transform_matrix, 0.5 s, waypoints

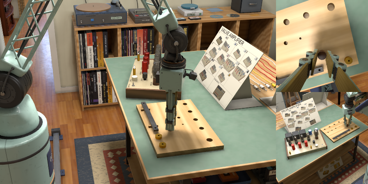R 618 -127 73, 0 -1 -100, -44 -90 1, 26. Camera 233 -1270 809, 19 87 -45, 98 -22 0
matrix: 0.897 -0.441 0.001 0.618 -0.441 -0.897 -0.007 -0.127 0.004 0.006 -1.000 0.073; gripper: 0.026

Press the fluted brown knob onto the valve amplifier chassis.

matrix: 0.926 -0.378 -0.007 0.587 -0.378 -0.926 0.000 0.056 -0.007 0.003 -1.000 0.101; gripper: 0.000
